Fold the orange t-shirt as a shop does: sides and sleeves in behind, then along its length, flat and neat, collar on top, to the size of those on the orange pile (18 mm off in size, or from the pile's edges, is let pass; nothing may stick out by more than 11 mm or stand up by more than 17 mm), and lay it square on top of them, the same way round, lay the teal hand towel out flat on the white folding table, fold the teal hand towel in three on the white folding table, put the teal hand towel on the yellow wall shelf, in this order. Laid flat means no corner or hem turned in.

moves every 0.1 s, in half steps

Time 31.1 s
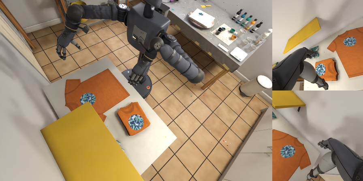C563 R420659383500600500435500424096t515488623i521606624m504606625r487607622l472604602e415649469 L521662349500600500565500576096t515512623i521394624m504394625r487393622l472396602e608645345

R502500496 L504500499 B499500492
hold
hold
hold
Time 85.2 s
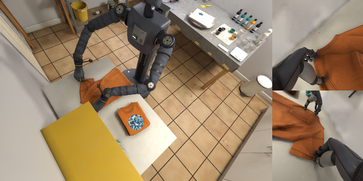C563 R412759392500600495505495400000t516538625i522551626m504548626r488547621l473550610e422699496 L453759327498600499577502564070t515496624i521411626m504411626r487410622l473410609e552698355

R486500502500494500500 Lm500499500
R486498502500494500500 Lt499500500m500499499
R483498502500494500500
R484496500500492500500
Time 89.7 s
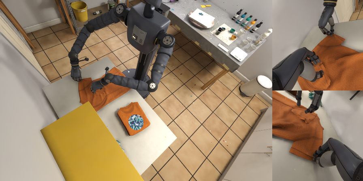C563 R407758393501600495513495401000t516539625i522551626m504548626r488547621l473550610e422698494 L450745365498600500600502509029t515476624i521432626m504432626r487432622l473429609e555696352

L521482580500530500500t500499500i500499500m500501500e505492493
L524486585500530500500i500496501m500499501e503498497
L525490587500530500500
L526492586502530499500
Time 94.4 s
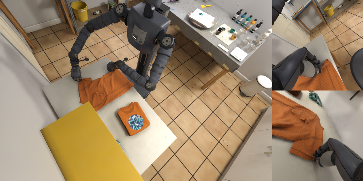C563 R407758393501600495513495401000t516539625i522551626m504548626r488547621l473550610e422698494 L476760428499600501574502433000t514464625i520450626m504450626r487453622l472451609e555706359

Lt506460478i498523489
hold
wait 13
L501502502
L501500502
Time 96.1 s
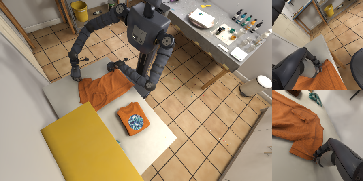C563 R407758393501600495513495401000t516539625i522551626m504548626r488547621l473550610e422698494 L476760428498600501574502433000t515464625i521450626m508450626r487453622l472451609e555706359

L503494503
L504488505
L505490506500502500500
L509494508500504500500
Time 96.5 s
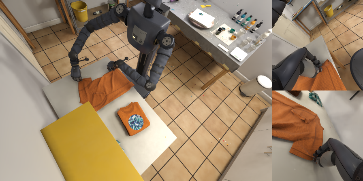C563 R407758393501600495513495401000t516539625i522551626m504548626r488547621l473550610e422698494 L477758429499600501573502432000t515464625i521450626m508450626r487453622l472451609e555706359

L512496511500506500500
L512496511500508500500
L515498511500508500500
L516498513500508500500
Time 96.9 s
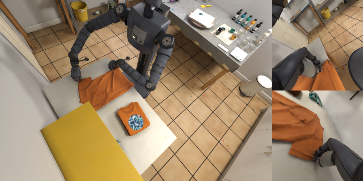C563 R407758393501600495513495401000t516539625i522551626m504548626r488547621l473550610e422698494 L480757432499600501569502428000t515464625i521450626m508450626r487453622l472451609e555706359

L516500513500506500500
L515500511500506500500
L512500508
L508500506
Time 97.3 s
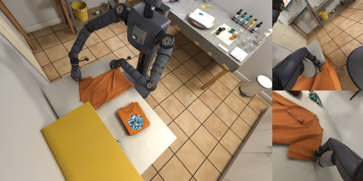C563 R407758393501600495513495401000t516539625i522551626m504548626r488547621l473550610e422698494 L483757434499600501567502426000t515464625i521450626m508450626r487453622l472451609e555706359

hold
hold
hold
hold
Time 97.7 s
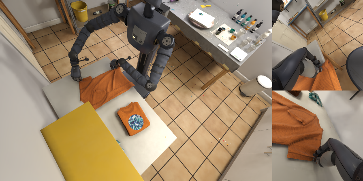C563 R407758393501600495513495401000t516539625i522551626m504548626r488547621l473550610e422698494 L483757434499600501567502426000t515464625i521450626m508450626r487453622l472451609e556706359

hold
R500496506500500503500 L500498500
R499492508500500506500
R500486513499500508500 L502496499
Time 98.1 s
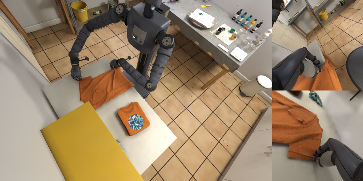C563 R407757394498600495514495401000t516539625i522551626m504548626r488547621l473550610e421697495 L483757434499600501567502426000t515464625i521450626m508450626r487453622l472451609e556706359

R502478517499500511500 L502494499500502500500
R504472510499496514500 L503492497
R507466496499494517500e490480506 L505490496501502502500
R512462487500492518500 L506488495
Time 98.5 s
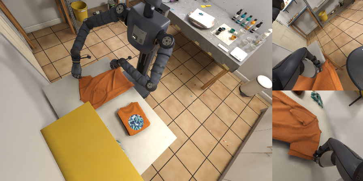C563 R407750395487599493517496402000t516539625i522551626m504548626r488547621l473550610e420694499 L484755433498600502566503425000t515463625i521450626m508450626r487453622l472451609e556705358

R516460481502492517500 L506488492503502500500
R519462479500492516500 L508488491503502500500
R520464477500492516500 L508486491501502502500
R522468476500492516500 L509486489501502502500
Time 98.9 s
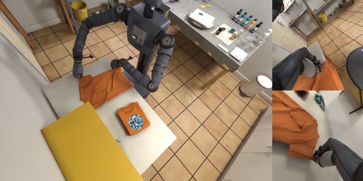C563 R411742390475597493523499403000t516539625i522551626m504548626r488547621l473550610e418691496 L485752431497600503565504424000t515463625i521450626m508450626r487453622l472451609e558703356

R522470476500492516500 L509488489503504503500
R522474476498488513500 L511490488
R523478475496482511500 L511490488503502503500
R525480473495480510500 L512488487504502502500
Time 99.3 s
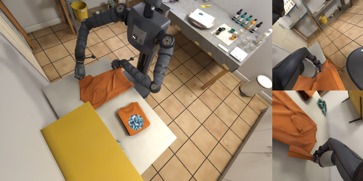C563 R415737384467594488534500406000t516539625i522551626m504548626r488547621l473550610e418690492 L488750429495600505563507423000t515463625i521450626m508450626r487453622l472451609e562701353

R526482472495480510500 L513488484504502502500
R526482469495480510500 L514490483503502503500
R528482468495478510500 L515490484503500503500
R526484469495480510500 L517492483504502502500e525482486
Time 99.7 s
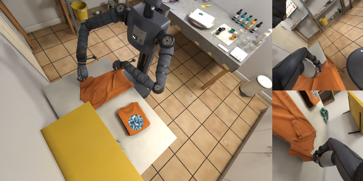C563 R420733378463591480546500411000t516539625i522551626m504548626r488547621l473550610e418690487 L490748425494600507562510422000t515463625i521450626m508450626r487453622l472451609e567699351

R528488471495480510500 L517492483504502502500
R526492469495480510500 L514494483504502502500
R528494468495480507500 L514496483503502503500
R526498469497480505500 L514500483503502503500
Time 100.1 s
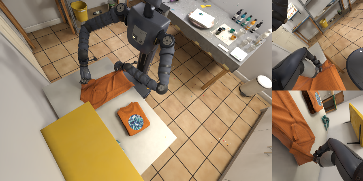C563 R427731370461587470561500420000t516539625i522551626m504548626r488547621l473550610e419690481 L494746421492599510561513422000t515463625i521450626m508450626r487453622l472451609e573696349

R526502469500482503500 L514502485
R525506468500484500500 L514504485503502500500
R525510468502484499500 L514504485
R526514469502484499500 L513506484501502502500
